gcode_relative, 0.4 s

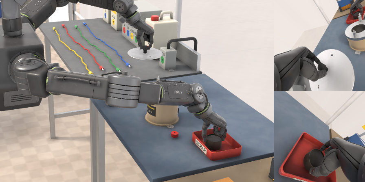R 657 -362 39, 0 0 -100, 97 -26 0, 34, tips 12 8 104, 12 71 105, 6 38 53, -8 36 47, -18 35 43. L 604 139 216, 0 0 -100, -87 49 0, 8, tips 14 -25 104, 13 -53 105, 6 -38 53, -9 -36 47, -18 -35 43. Base. Camera -124 -1529 836, 35 84 -41, 93 -37 2

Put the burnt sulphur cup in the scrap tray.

T1 G91 G1 X-7.1 Y4.9 Z24.3 A0.0 B0.1 C0.5 S36.3
T1 M100 (thumb) 0.0 -13.3 1.0
T1 M100 (index) -1.0 12.6 0.5
T2 G91 G1 X0.0 Y0.0 Z0.0 A0.0 B0.0 C0.0 S0.0
